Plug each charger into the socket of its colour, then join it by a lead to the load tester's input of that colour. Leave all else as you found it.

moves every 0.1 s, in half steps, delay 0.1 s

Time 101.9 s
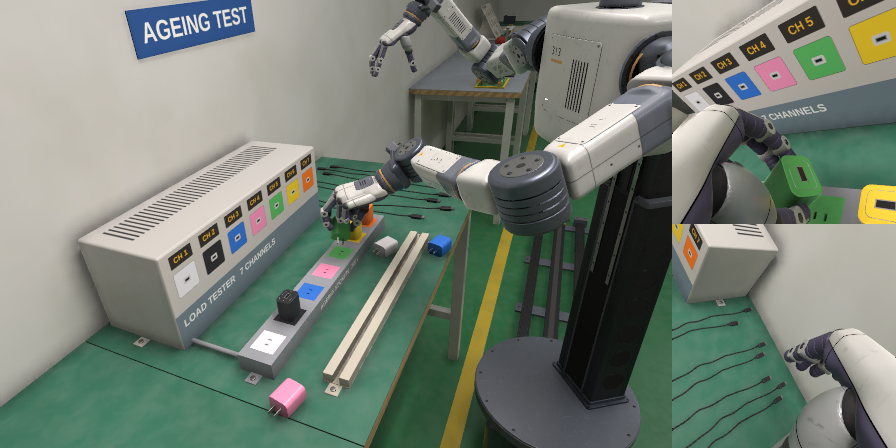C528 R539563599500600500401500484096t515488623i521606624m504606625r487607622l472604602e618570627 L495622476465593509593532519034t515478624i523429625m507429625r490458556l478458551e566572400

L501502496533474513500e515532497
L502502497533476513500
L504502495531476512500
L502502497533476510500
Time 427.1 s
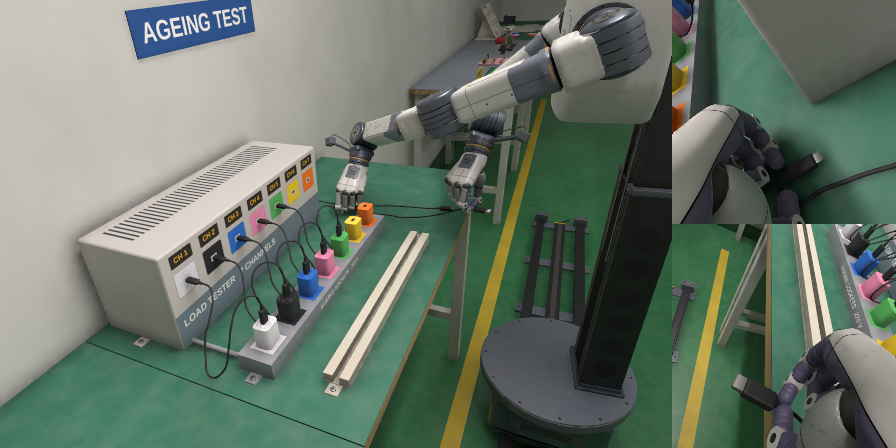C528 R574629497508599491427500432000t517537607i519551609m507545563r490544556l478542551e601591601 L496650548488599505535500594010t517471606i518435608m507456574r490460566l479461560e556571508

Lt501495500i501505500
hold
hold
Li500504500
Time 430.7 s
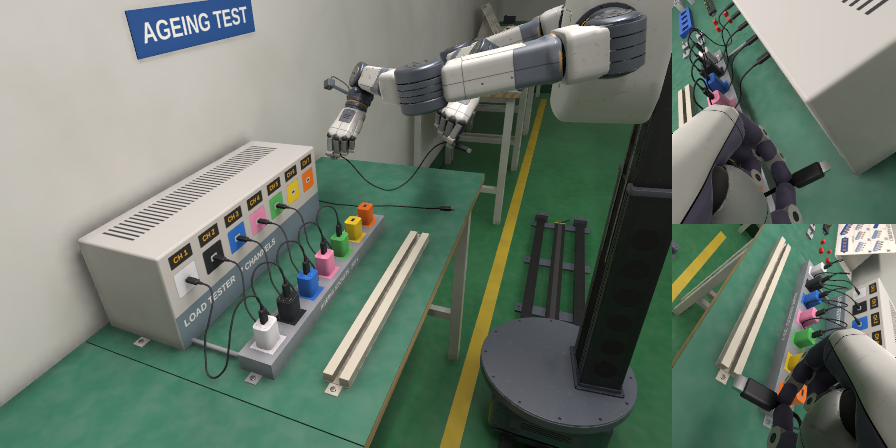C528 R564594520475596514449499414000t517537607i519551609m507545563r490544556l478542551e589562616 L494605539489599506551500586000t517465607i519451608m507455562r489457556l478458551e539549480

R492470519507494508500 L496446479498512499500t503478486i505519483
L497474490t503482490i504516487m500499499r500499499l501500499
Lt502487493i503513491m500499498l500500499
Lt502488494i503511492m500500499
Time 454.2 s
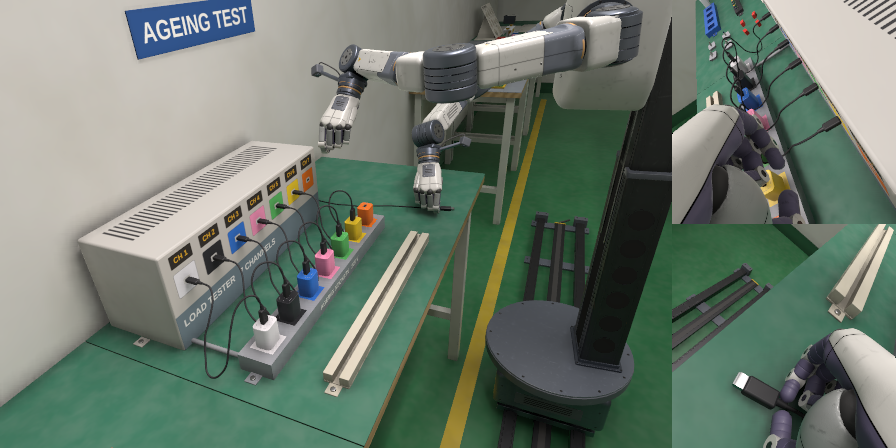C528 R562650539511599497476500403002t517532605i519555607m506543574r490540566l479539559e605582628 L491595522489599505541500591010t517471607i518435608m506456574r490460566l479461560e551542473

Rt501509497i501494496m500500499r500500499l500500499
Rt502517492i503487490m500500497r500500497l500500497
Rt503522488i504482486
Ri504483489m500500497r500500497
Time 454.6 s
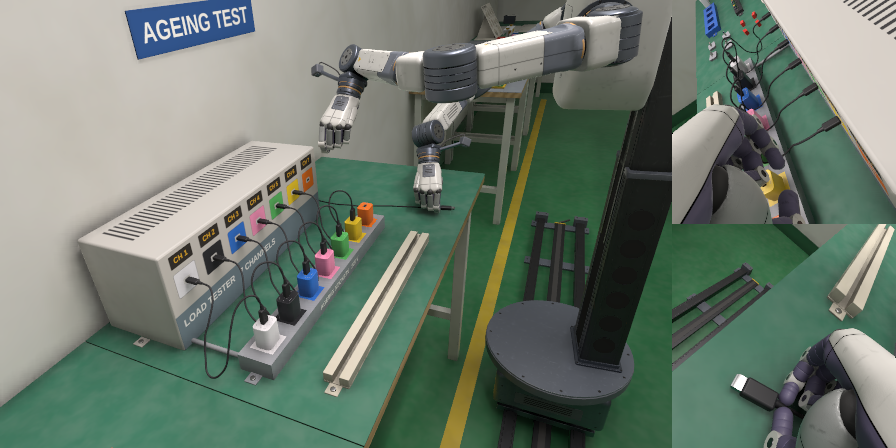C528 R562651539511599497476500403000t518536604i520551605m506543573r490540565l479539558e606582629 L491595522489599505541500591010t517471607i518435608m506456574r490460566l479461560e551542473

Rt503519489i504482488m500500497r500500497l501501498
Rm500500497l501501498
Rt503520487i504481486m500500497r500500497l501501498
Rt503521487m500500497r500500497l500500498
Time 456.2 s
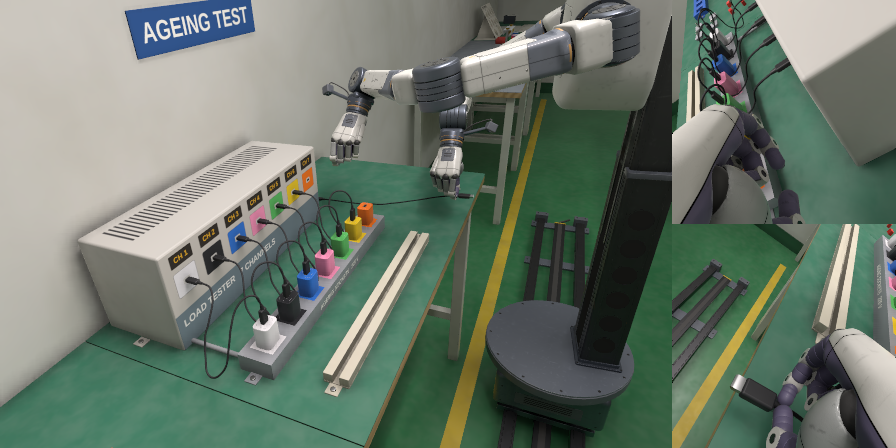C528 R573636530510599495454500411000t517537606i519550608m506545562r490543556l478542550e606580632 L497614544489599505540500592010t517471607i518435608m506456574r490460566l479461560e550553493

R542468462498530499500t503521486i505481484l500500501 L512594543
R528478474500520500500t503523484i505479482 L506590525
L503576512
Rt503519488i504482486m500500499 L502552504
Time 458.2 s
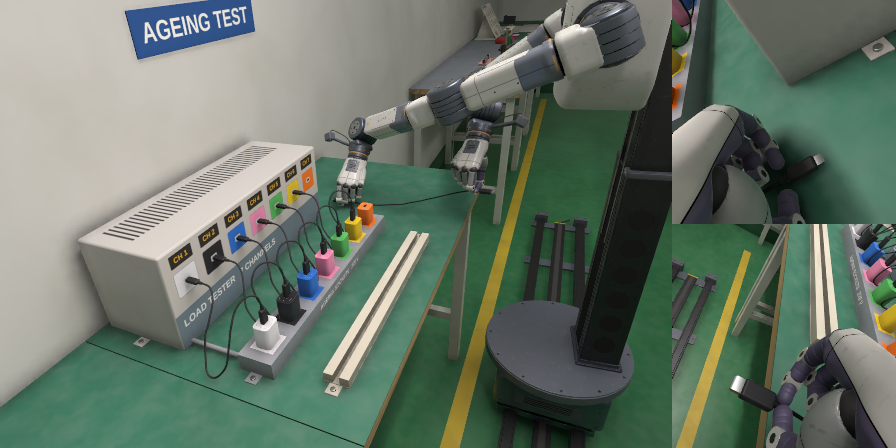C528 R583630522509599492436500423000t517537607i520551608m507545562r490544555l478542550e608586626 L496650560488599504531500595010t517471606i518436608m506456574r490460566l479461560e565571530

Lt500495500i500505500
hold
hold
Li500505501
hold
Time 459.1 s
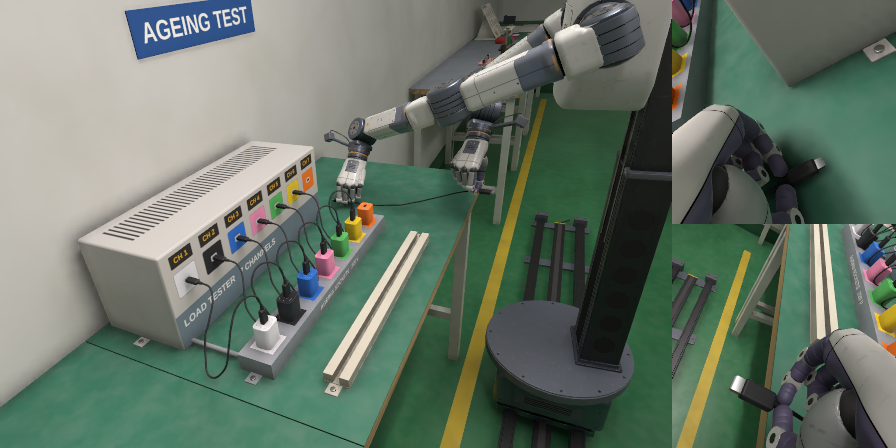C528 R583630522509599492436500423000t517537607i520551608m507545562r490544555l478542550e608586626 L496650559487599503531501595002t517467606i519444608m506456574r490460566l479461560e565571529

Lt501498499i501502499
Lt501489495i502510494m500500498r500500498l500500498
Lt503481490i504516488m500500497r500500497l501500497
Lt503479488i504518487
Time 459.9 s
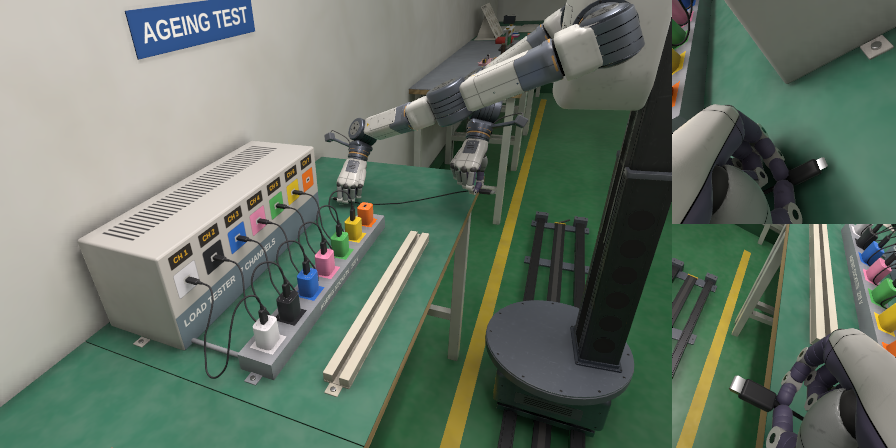C528 R583630522509599492436500423000t517537607i520551608m507545562r490544555l478542550e608586626 L496651560488599504531500595000t518463604i520449606m506456570r490460562l479460556e565571530

hold
R499492504502500501500 L500500497t503479487i504519486m500500497r500499497l500499498
R495478513505498507500 L500492497
R490460525509494512500 L500478497m500500497r500499498l500499498
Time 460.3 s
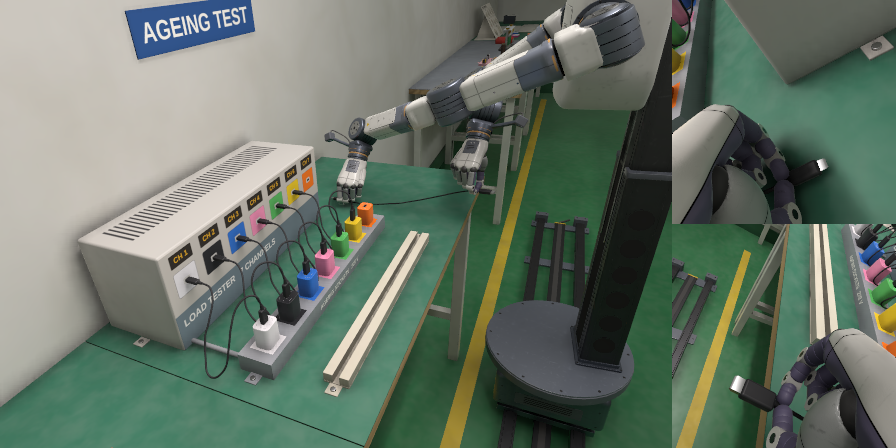C528 R583629522509599493436500423000t517537607i520551608m507545562r490544555l478542550e608586626 L496651560488599504531500595000t517463605i520449606m507456567r490460559l479460554e565571529

R488446534510492516500 L500462500t503479487i504518486r500499498l500499498
R489436540512490520500 L502442501t502483490i503515489m500499497r500499498
R488432544514490521500 L502422501t502487494i502512493r500499498l500499498e463460456
R487428546515490520500e478438531 L500402500500502500500t502489495i502511494e460448451
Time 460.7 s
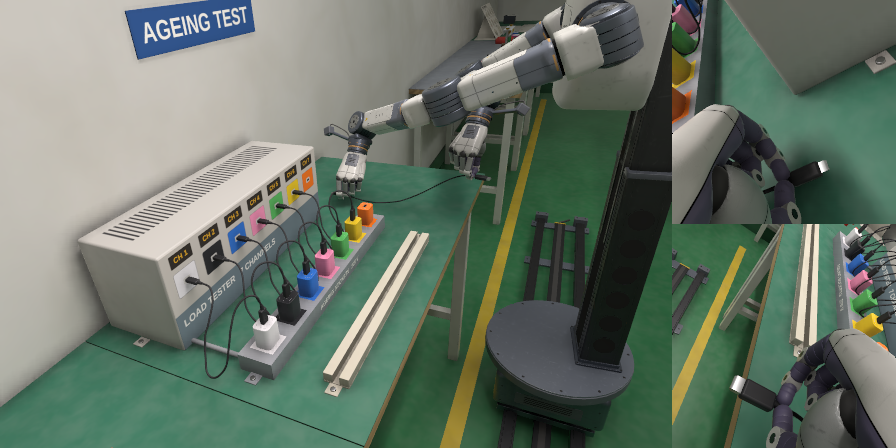C528 R580620528499600499440499420000t517537607i520551608m507545562r490544555l478542550e605580631 L496644560488599504531500595000t517463606i519449607m507456563r490458556l478458551e561568523

R487428546515490520500m500500501r500500501e478436531 L502394501501508498500t502486492i502513491r499498499e464444449
R485430545514490521500t502514492i503486490e484438530 L505390504500516497500t502484490i503515489e471446447
R488432544514488521500t502512494i502488492 L508386506498524499500t503481488i504517487e474444446
R488434544515490520500 L509382507500530500500t503479486i504518485l500500501e474440449
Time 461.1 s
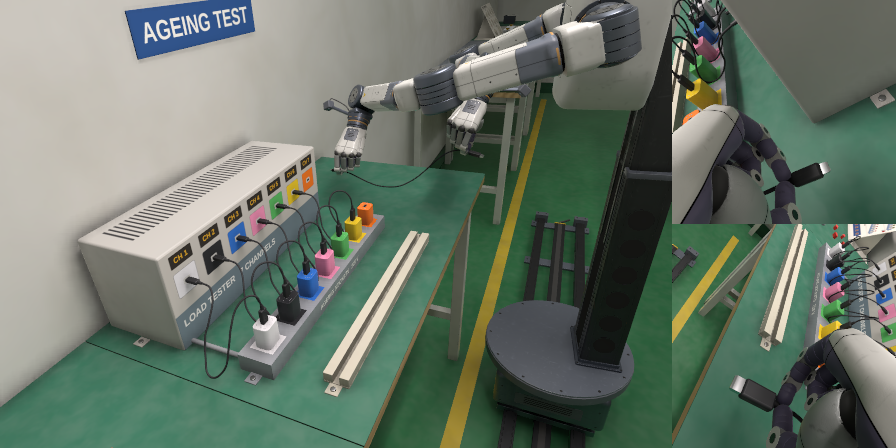C528 R577606537484598508446498416000t517537607i520551608m507545562r490543556l478542550e601568637 L497624560488599505536500593000t517463607i520449608m507455562r490457555l478458550e554558513

R488438541514490518500 L509386507500532500500t504477484i505520483m500500501e479438453
R490446535510492516500 L508398506498528499500t504476483i505521482
R492458527509494512500 L506418505498522499500t504478485i505519484
R495474519507496508500 L505446504500514497500t503482489i504516488m500499499l501500499
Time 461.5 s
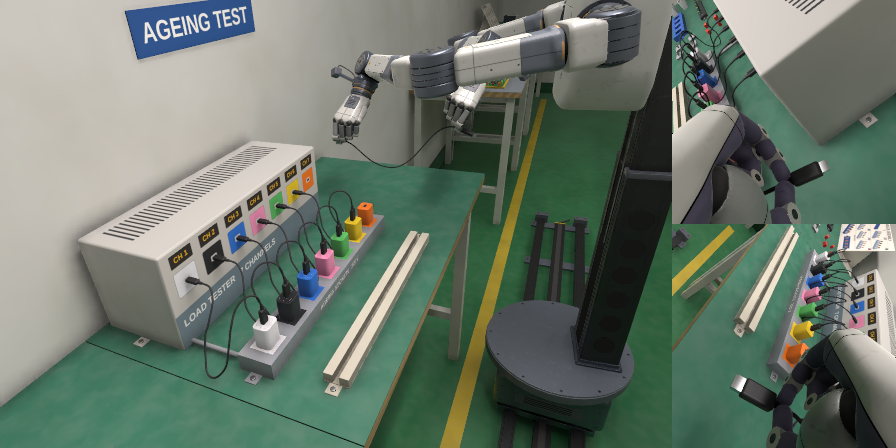C528 R574593546471595515452499412000t517537607i519551608m507545563r490543556l478542550e600558643 L499602562489599506554501584000t517463607i519449608m507455563r489456555l477458551e550547504

R495488509 L502474501501508498500t502486492i503512491r500500499
Lt502488493i503511492
R498500499
Lm500501501r500500501l500500501
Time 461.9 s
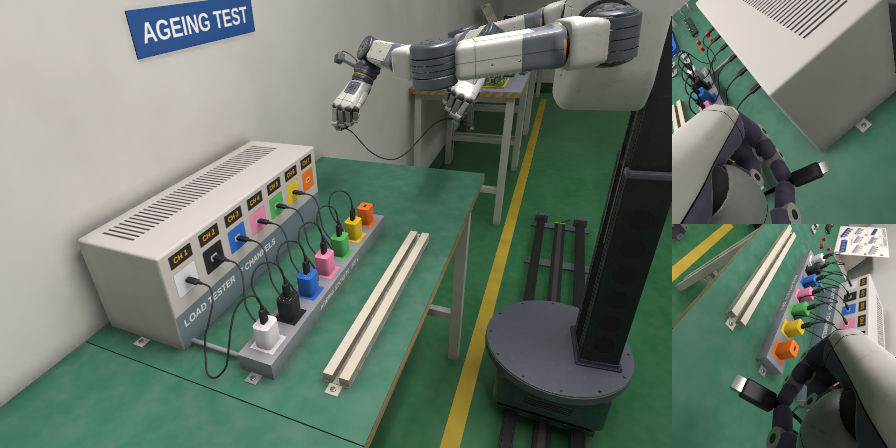C528 R573590548467593517453500412000t517537607i519551608m507545563r490543556l478542550e600555644 L499595562490599507560500580000t517463607i519449608m507454562r490457555l478458550e549543502

hold
hold
B500502505
B501508519
B502516537
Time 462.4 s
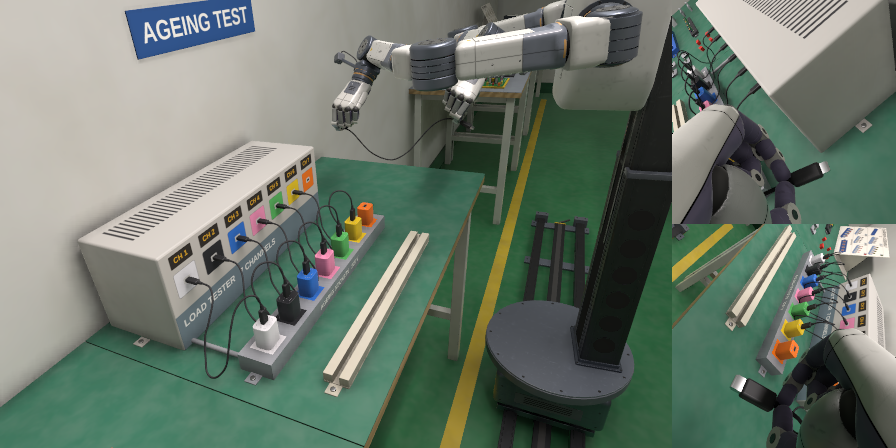C528 R573590548467593517454500411000t517537607i519551608m507545563r490543556l478542550e600555643 L499595561490599507559500581000t517463607i519449608m507455562r490457556l478458551e549543501

B502522551
B503523555
B505520547
B504513531
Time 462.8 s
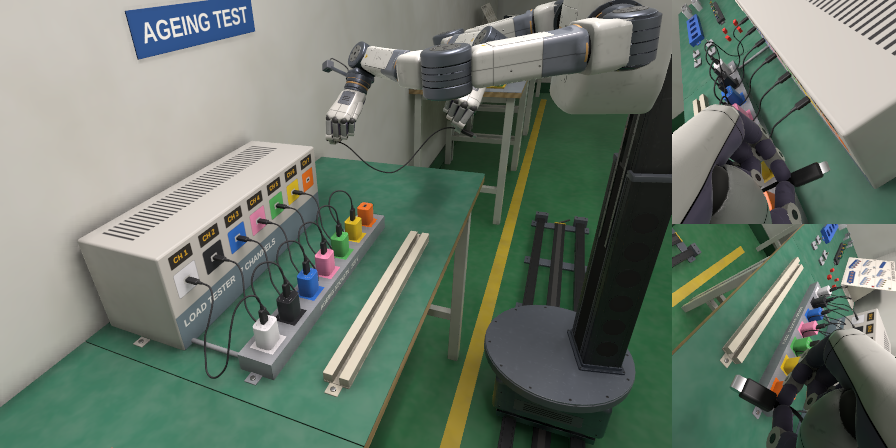C528 R570590527466593513466500406000t517537607i519551608m507545563r490543556l478542550e583555626 L494595530489599506548500588000t517463607i519449608m507455563r490457556l478458551e552543478

hold
L503498512
hold
hold
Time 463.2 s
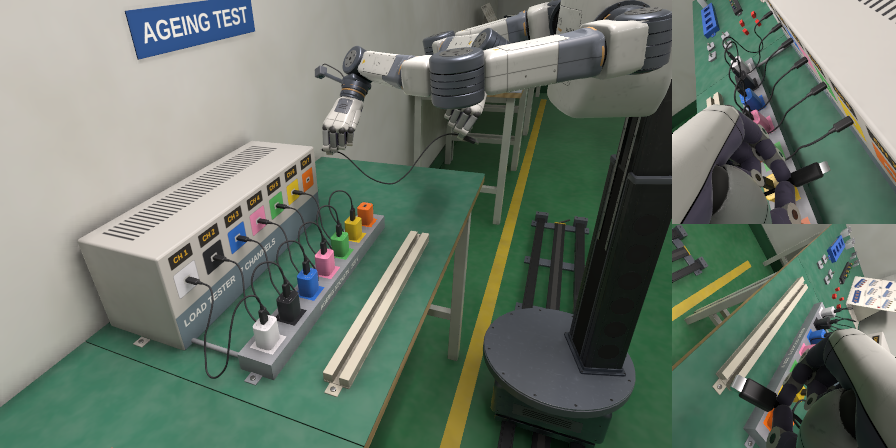C528 R569590519465593511471500404000t517537607i519551608m507545563r490543556l478542550e576554618 L493595518489599506543499590000t517463607i519449608m507455563r490457556l478458551e554543469

hold
hold
hold
hold
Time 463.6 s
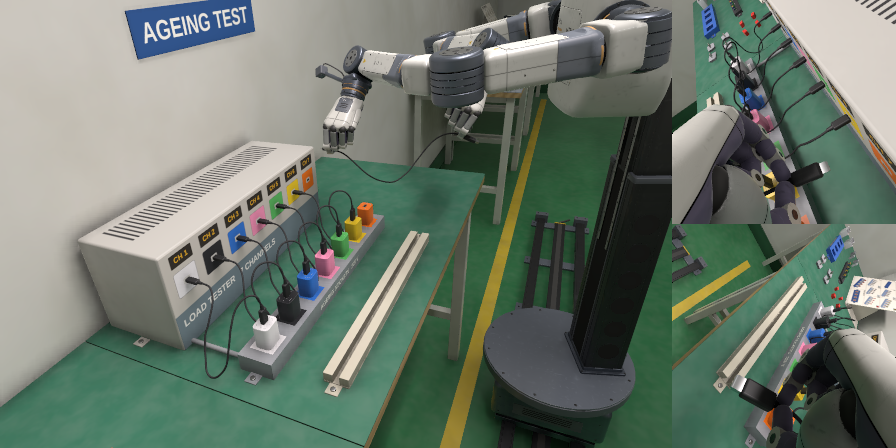C528 R569590519465593511471500404000t517537607i519551608m507545563r490543556l478542550e577555618 L493595518489599505543500590000t517463607i519449608m507455563r490457556l478458551e554543469

hold
hold
hold
hold
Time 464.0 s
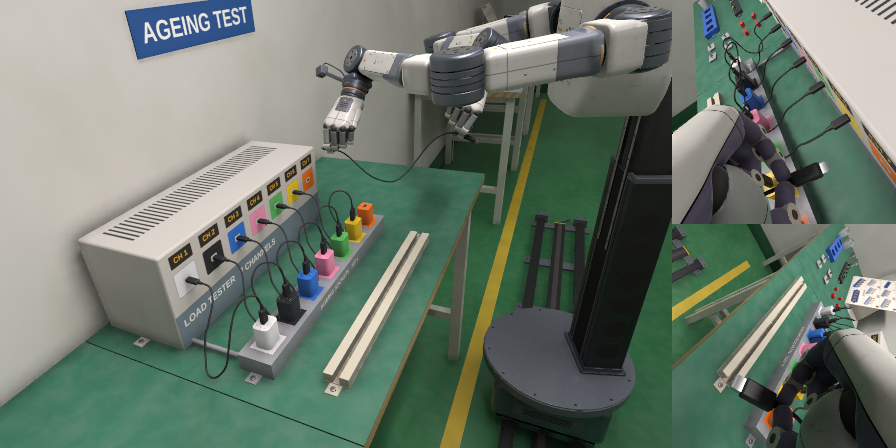C528 R569590519465593511471500404000t517537607i519551608m507545563r490543556l478542550e577555618 L493595519489599505543500590000t517463607i519449608m507455563r490457556l478458551e554543469

hold
hold
R490504497503500510500 L500506500
R478510493507500521500 L500514500502500501500
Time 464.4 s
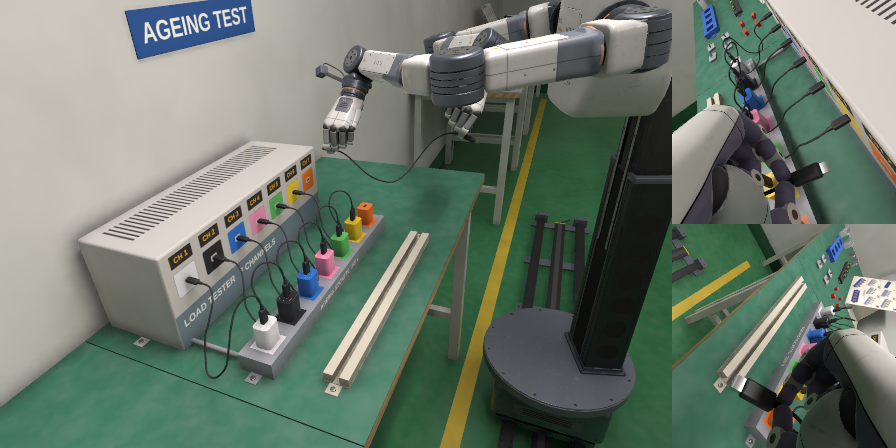C528 R569590519465593511471500404000t517537607i519551608m507545563r490543556l478542550e577555618 L493595519489599505543500590000t517463607i519449608m507455563r490457556l478458551e554543469

R466516488509500530500 L500522500
R459518488512500537500 L500526500502500504500
R456520488512500540500 L499530502
R456520488512500543500 L499532502502500504500
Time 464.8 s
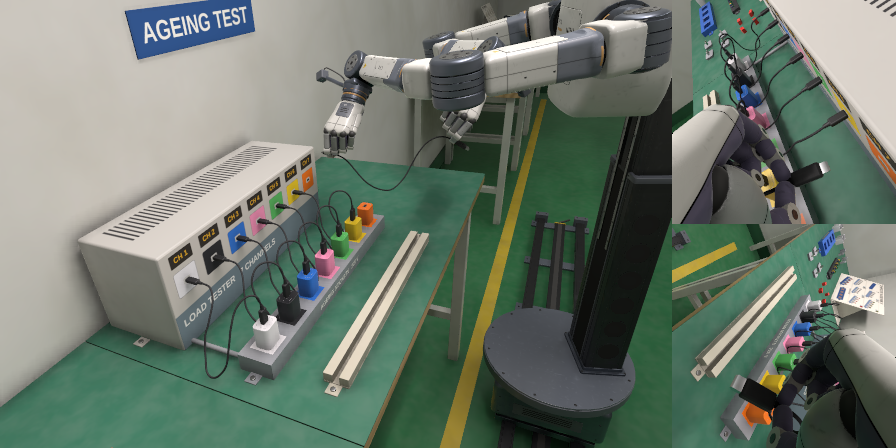C528 R562592518449585515471500404000t517537607i519551608m507545563r490543556l478542550e575555614 L493599519488599506543500590000t517463607i519449608m507455563r490457556l478458551e554545469

R457522487511498541500 L499534502502500504500
R454522487512498540500 L499536502502498504500
R454522487512500540500e493506469 L499536502502498504500
R453522489514500541500 L498536503502500504500
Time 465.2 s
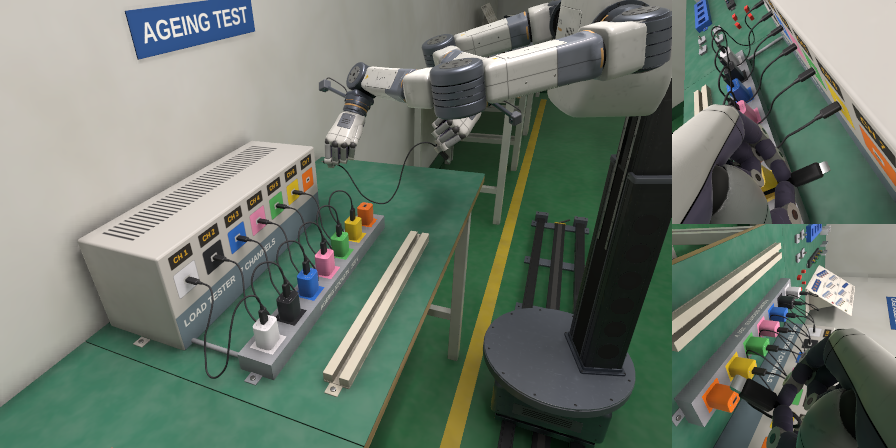C528 R553595516428566521472500404000t517537607i519551608m507545563r490543556l478542550e574557609 L493605519485599507543500590000t517463607i519449608m507455563r490457556l478458551e555549469

R453522489512500543500 L499534502
R453522489512500543500 L497530500500500503500
R453524489511500541500 L496528502e502508507
R450526489512498540500 L496526502e501506508
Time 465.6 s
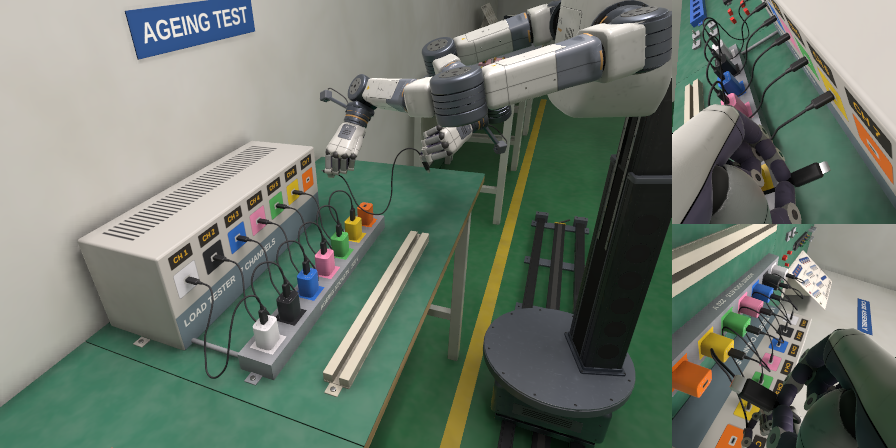C528 R543599513413541526471500404000t517537607i519551608m507545563r490543556l478542550e573559603 L492612519483598508543500591000t517463607i519449608m507455563r490457556l478458551e555553470

R447540494512498537500 L496522502
R446554498510498533500e515550484 L499522502
R454560504506500522500e521556493 L496518502
R465556508503500510500t502514492i503487490e523552503 L496516502
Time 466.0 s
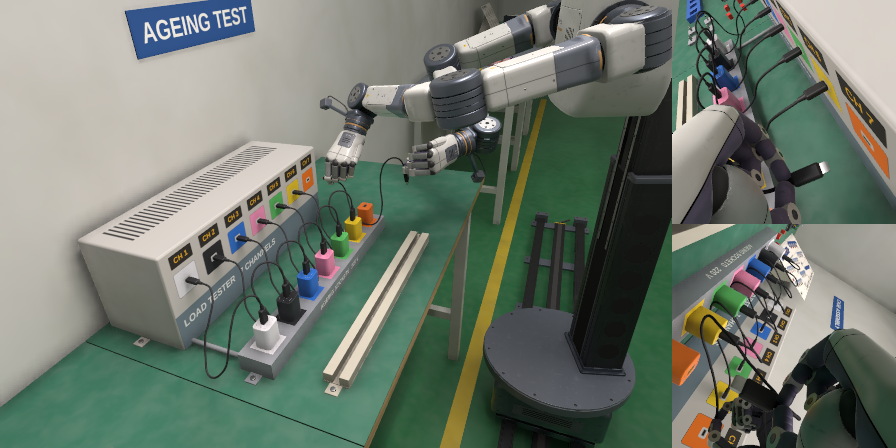C528 R532605512405516528472500404000t517537607i519551608m507545563r490543556l478542550e575564598 L492616520483598508542500591000t517463607i519449608m507455563r490457556l478458551e556555471

R482534506t502513492e515530507 L499508502
R493516505t502512494i503489492
hold
R500500500
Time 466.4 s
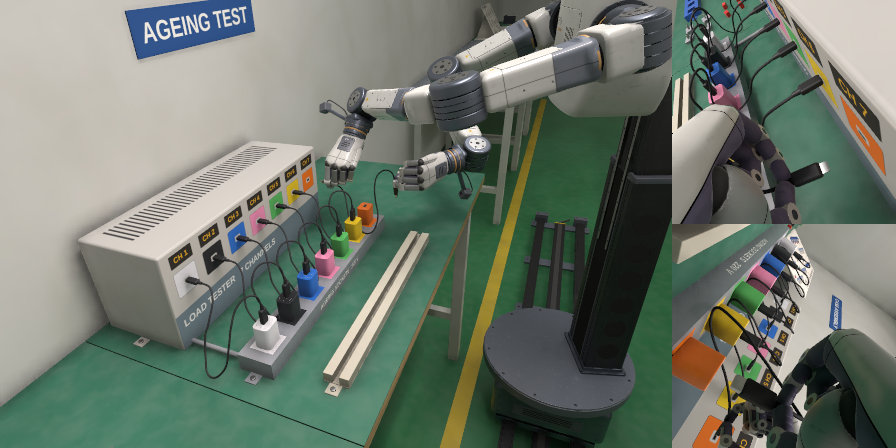C528 R528613513405511528472500404000t517537607i519551608m507545563r490543556l478542550e578572598 L491619520483598508542500591000t517463607i519449608m507455563r490457556l478458551e556556472

hold
L496500502504498498500
L488498503508496493500
L482496504513494487500
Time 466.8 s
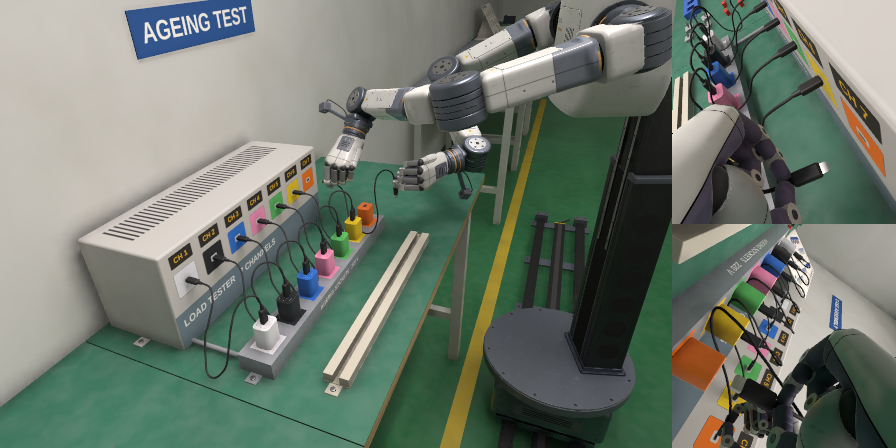C528 R528613513405511528472500404000t517537607i519551608m507545563r490543556l478542550e578572598 L491618520484598509542498591000t517463607i519449608m507455563r490457556l478458551e556556472

L475496506515494484500
L473496505516492482500
L476496504514492485500
L481496505510496490500
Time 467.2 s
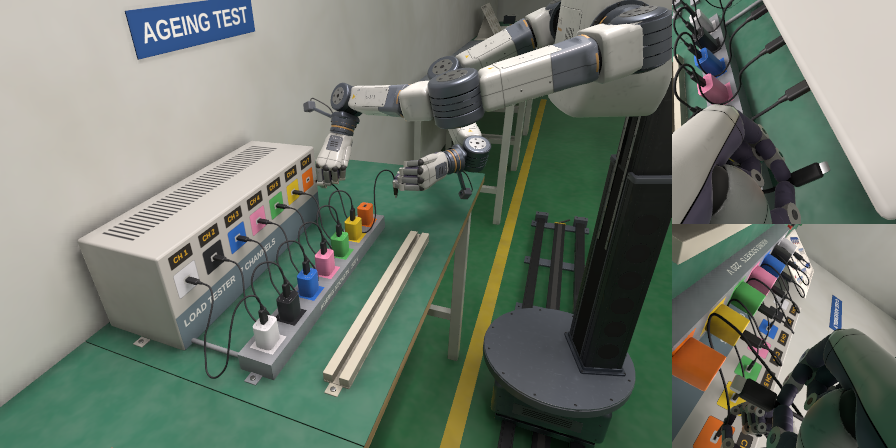C528 R528613513405512528472500404000t517537607i519551608m507545563r490543556l478542550e578572598 L487618522494598518536485592000t517463607i519449608m507455563r490457556l478458551e555555475

L482498506505498494500
L488500506
L492500504
hold
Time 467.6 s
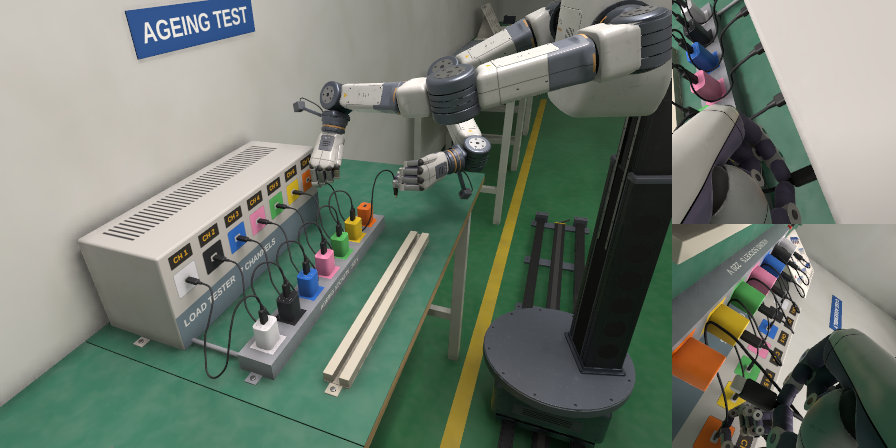C528 R528613513405512528472500404000t517537607i519551608m507545563r490543556l478542550e578572598 L484618523498598522534480592000t517463607i519449608m507455563r490457556l478458551e555554480

hold
L501500498
hold
hold
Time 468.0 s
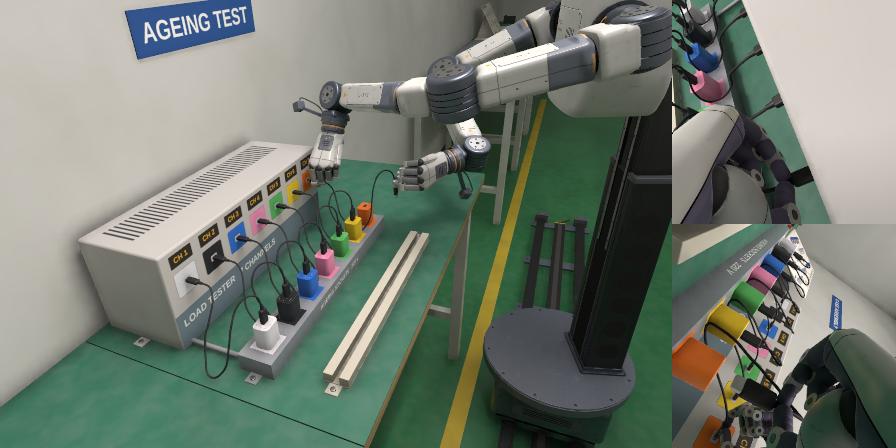C528 R528613513405512528472500404000t517537607i519551608m507545563r490543556l478542550e578572598 L484617523497598522534481592000t517463607i519449608m507455563r490457556l478458551e555554481

L496500502
L491500505
L485500509500502500500
L483500512500504500500t502487492i503512491
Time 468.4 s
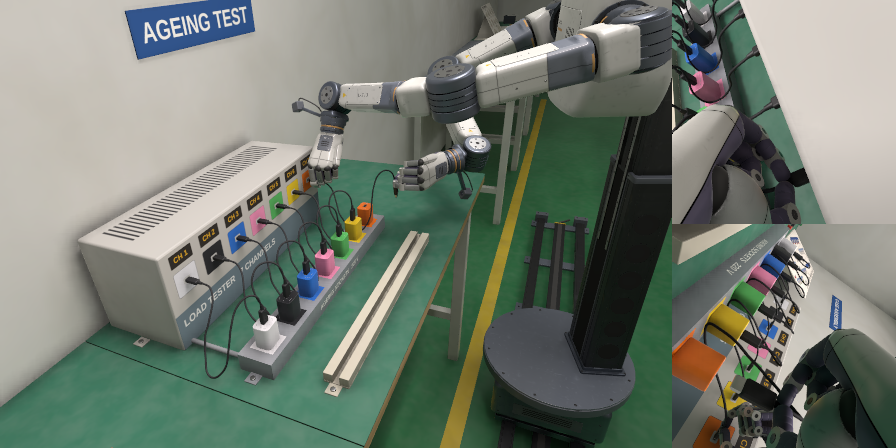C528 R528613513405511528472500404000t517537607i519551608m507545563r490543556l478542550e578572598 L483618523497598521534481592000t517463607i519449608m507455563r490457556l478458551e555554482

L478498516502506501500t503485491i503514490
L475498519t504483490i504516488
L478498518502504501500l501501500
Lt505483489i504517487m500500501
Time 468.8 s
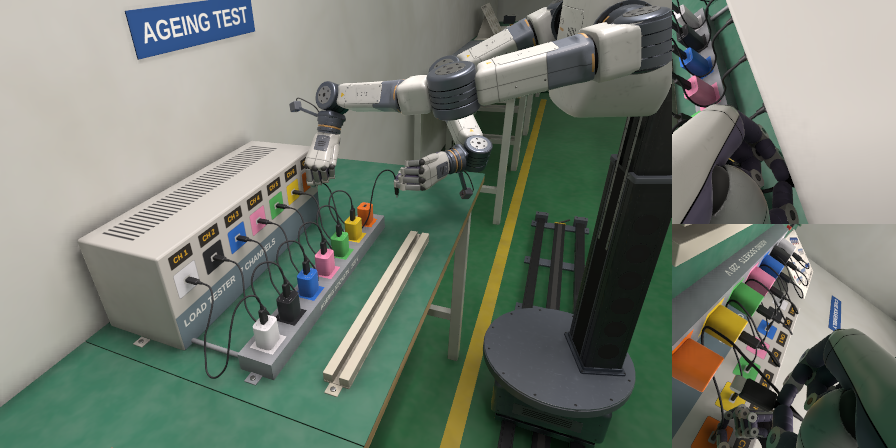C528 R528612513405511528472500404000t517537607i519551608m507545563r490543556l478542550e578572598 L481618524498598522536480591000t515462607i519448608m507455563r490457556l478458551e556554486

Lt504482489r500501501l501501501
Lt505482488i505518486
Lt505481488m500500501
L487500510t505483489i504516487m500500502r500500501l500500501
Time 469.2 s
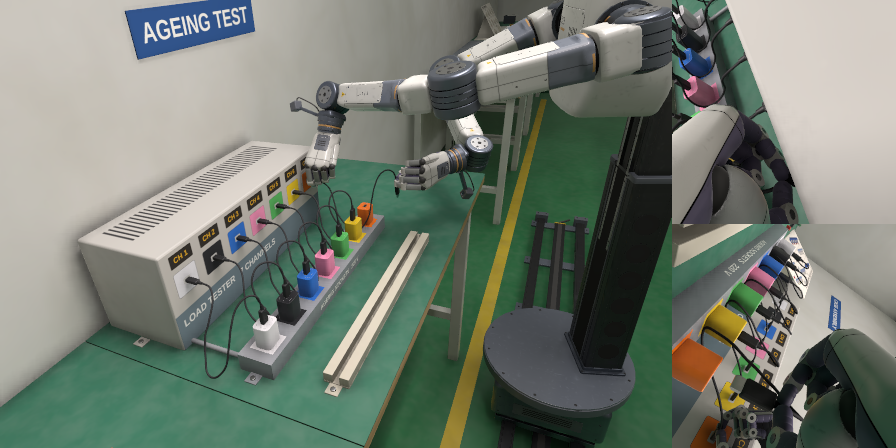C528 R529612513405511528472500404000t517537607i519551608m507545563r490543556l478542550e578572598 L481617524498598522536480591000t515462607i519448609m507455563r490458557l478459552e556554487

L496500502t503493496i501505494m500501505r500502503l501502502
L501500498t502504500i499492498m500503506r500502506l501502505
L501502498t502509500i498487499m500501505r500501504l500501504
L501500498t502511501i498487500m500500503r500500503l500500503
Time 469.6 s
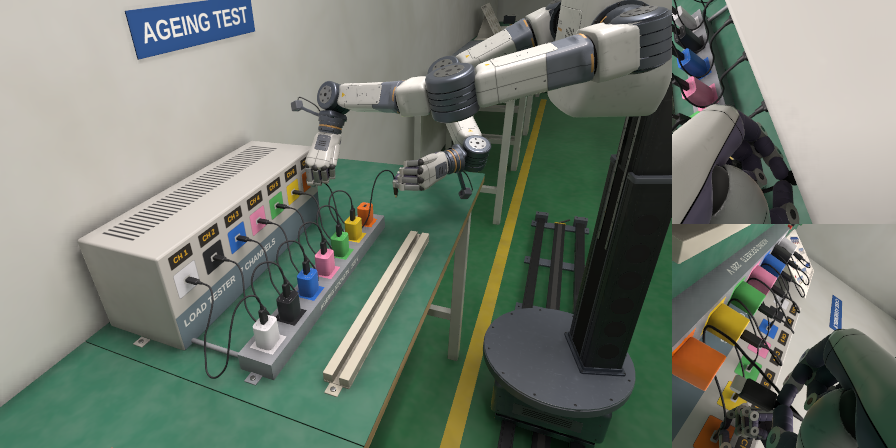C528 R527613513405512528472500404000t517537607i519551608m507545563r490543556l478542550e578572598 L481617524498597522537480591000t516463606i519445607m507457569r490460561l479461555e555554483

Lt502509501i499492501m500500502r500500502l500500502
R490496500502502501500 L503486500t501504500i500498500m499499504r500500502
R471492498502506501500 L504462498t500499500r500500502l501500502
R452488496500510503500 L510438487497500500500i500501500m500499503r500500502e493464464
